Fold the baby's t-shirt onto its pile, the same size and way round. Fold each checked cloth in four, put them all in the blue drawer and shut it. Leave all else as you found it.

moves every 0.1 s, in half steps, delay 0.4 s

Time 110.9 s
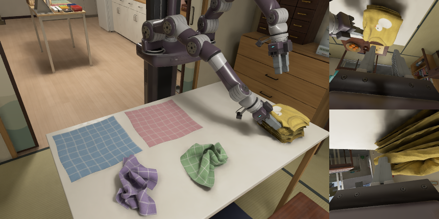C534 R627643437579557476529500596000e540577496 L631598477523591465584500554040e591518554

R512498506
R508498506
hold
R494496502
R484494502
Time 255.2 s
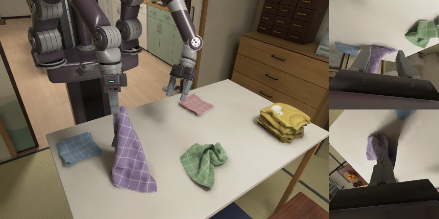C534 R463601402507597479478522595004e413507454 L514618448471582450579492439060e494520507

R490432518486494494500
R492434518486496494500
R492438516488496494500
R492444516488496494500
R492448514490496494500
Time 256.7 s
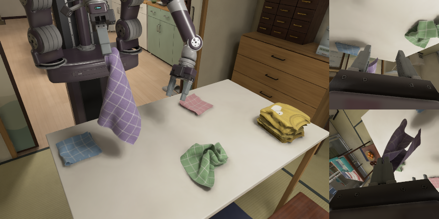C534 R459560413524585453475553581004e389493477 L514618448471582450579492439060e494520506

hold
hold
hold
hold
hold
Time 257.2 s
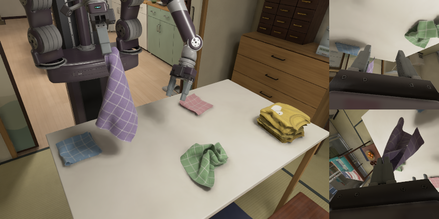C534 R459560413524585452475553581004e389493477 L514618448471582450579492439060e494520506

hold
hold
hold
hold
hold
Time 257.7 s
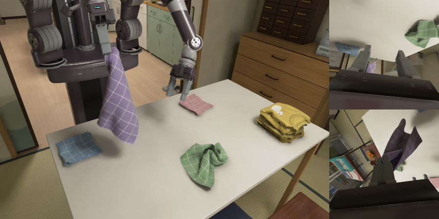C534 R459560413524584452475553581004e389493477 L514618448471582450579492439060e494520506

hold
hold
hold
hold
hold
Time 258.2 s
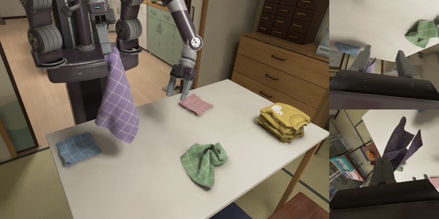C534 R459560413524584452475553581004e389493477 L514618448471582450579492439060e494520506

hold
hold
hold
hold
hold
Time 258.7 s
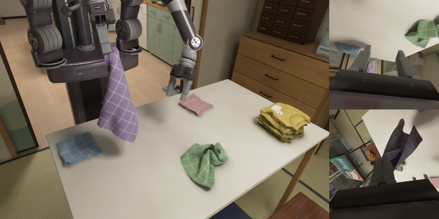C534 R459560413524584452475553581004e389493477 L514618448471582450579492439060e494520506

hold
hold
hold
hold
hold
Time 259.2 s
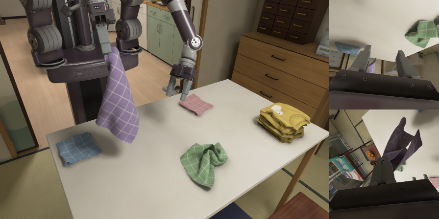C534 R459560413524584452475553581004e389493477 L514618448471582450579492439060e494520506

hold
hold
hold
hold
hold
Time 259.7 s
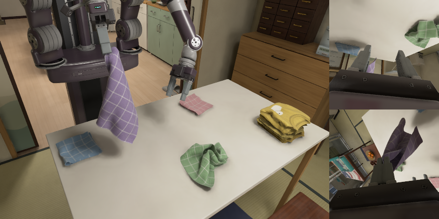C534 R459560413524584452475553581004e389493477 L514618448471582450579492439060e494520506

hold
hold
hold
hold
hold
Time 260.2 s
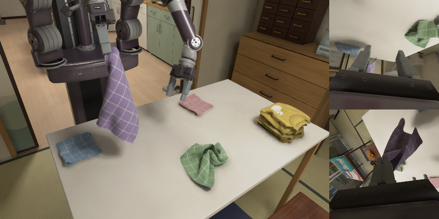C534 R459560413524584452475553581004e389493477 L514618448471582450579492439060e494520506

hold
hold
hold
hold
hold
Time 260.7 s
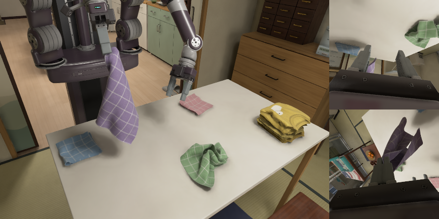C534 R459560413524584452475553581004e389493477 L514618448471582450579492439060e494520506

hold
hold
hold
hold
hold
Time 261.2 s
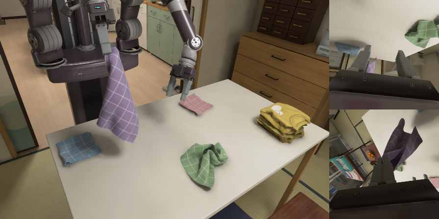C534 R459560413524584452475553581004e389493477 L514618448471582450579492439060e494520506

hold
hold
hold
hold
hold
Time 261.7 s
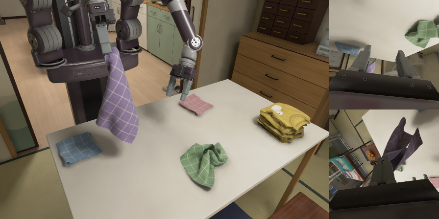C534 R459560413524584452475553581004e389493477 L514618448471582450579492439060e494520506

R496500500502502498500 L496498500
R496500498504504498500 L494498500
R498498498506506496500 L494498500
R498498498506510496500 L494498500498498500500
R496500496506512494500 L492500500498498502500
R496500496508514492500 L490500500
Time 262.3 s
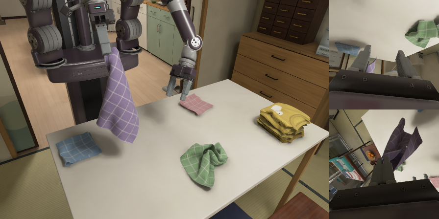C534 R459560413524585453476552582004e389493477 L514618448471582450579492439060e494520506

R498500494510514492500 L490500498500498502500
R498500494510516492500 L488500498
R496502494510518490500 L488500498498498502500
R496500494510520488500 L486498498498496502500
R496500492510522488500 L486498498
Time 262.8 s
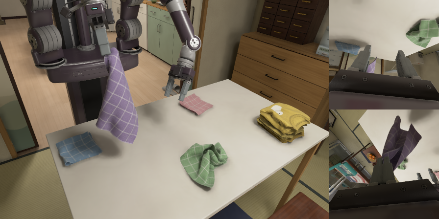C534 R459560412524587456488547587004e390493476 L512618448470581449580492440060e494520506

R498500492510524488500 L484500496498498502500
R498500492508524486500 L484502496498496502500
R498502490508526486500 L484500498498496502500
R496500492508526486500 L484500498498496502500
R496500492508526486500 L484500496498496502500
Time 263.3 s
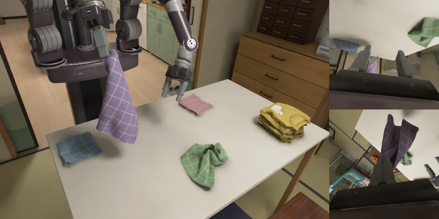C534 R458561409525588460509539592004e391494474 L509618447471580448582493443060e492520506

R496500492508526486500 L482500496498496502500
R498500490506526486500 L482500496498496502500
R498500492506528488500 L482500496498496504500
R496500494506526488500 L480502496498496504500
R496500494506526488500 L480502496496496502500
